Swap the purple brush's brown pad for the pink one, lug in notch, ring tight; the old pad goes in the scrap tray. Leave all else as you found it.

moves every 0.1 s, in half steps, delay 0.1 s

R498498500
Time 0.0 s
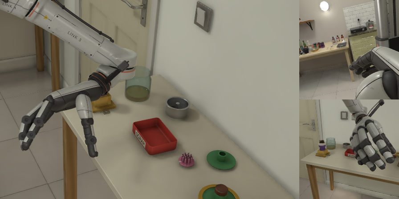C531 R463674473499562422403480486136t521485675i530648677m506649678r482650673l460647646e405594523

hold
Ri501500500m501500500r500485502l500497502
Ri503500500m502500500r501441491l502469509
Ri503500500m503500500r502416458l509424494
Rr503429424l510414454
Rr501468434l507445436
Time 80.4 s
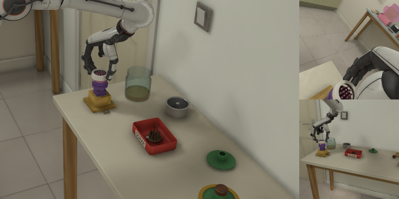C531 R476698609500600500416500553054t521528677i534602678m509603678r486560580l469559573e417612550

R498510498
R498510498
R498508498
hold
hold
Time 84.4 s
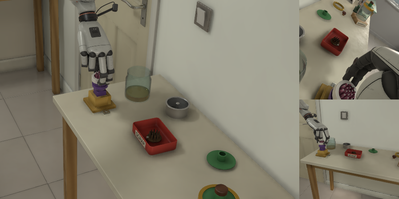C531 R476700609501600500523500403053t521528677i535602678m508603678r485561579l469559573e397606566

R500502498501602504500
R500502498501596504500t501510499i499495499m500496499
R500502498500580502500t500502500i500499500m500499500
R498502500500558502500t500499500i500501500m500501500
R498502498502534502500t501499500i500502500m500501500
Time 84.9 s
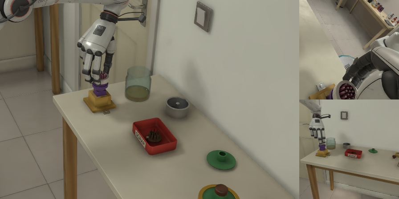C531 R476701609500600499447500415055t520527677i535603678m508604678r485561579l469559573e413624571

R500502498502518502500t501498500i500502500m500502500
Rt501497500i500503500m500503500
R500498498500502500500t501495500i500506500m500505500r500498503l500499502
Rt500498500i499505500r500499505l501496504
R498500498r501496507l501497507
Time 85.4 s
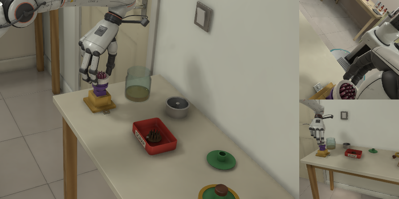C531 R476701609500600500440500420066t521522677i535609678m508609678r486559582l469557575e415626571

Rt500501500i499500500r500498509l501499504
Rr500500505l501500503
R500498498500492500500r500501505l501500502
R499498496500472500500r500500503l500500502
R497498496500448500500r500500503l500500502
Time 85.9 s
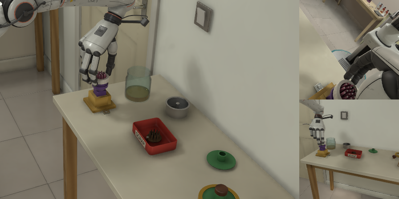C531 R476701609500600500448500414065t521523677i534610678m508610678r486558592l470556581e413624571

R498496498500422500500r500499502l500500503
R498496498500406498500
R498496498502398498500l501500502
R498494498502398498500
R500494498500400498500l501500501
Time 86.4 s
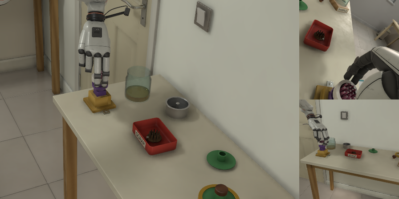C531 R476701609499600501531501405065t521523677i534610678m508610678r486557594l470556584e397605565

R500496498500404498500
R500496498502404498500
R497494496502404498500
R497494496502404498500
R500496498502404498500
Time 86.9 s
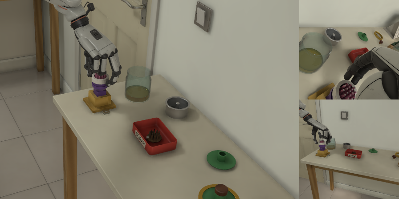C531 R476701609499600499594501467065t521523677i534610678m508610678r486557594l470556584e383589547

R499496496504416497500
R497496496504426499500
R497496496504436499500
R502496498504450499500
R502496498502458500500
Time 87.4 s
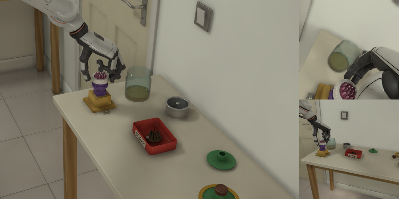C531 R476701609499600500595501532065t521523677i534610678m508610678r486557594l470556584e378585536

R500498498502464500500
R499498496502468500500
R501496496502470500500
R502496498502472500500
R500496498502472500500
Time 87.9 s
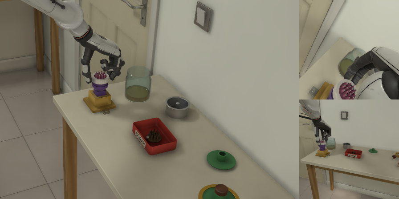C531 R476701609500600499579500562065t521523677i534610678m508610678r486557594l470556584e379585534

R500498500502470502500
R500498498502468502500
R500498498502466502500
R500496498502462500500
R500496500502454500500
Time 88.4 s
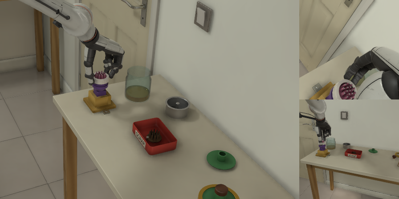C531 R476701609500600499558500582065t521523677i534610678m508610678r486557594l470556584e383586534

R500498500502448502500
R500498500502438502500
R498500498502428502500
R499500496502418502500
R500498498500408502500
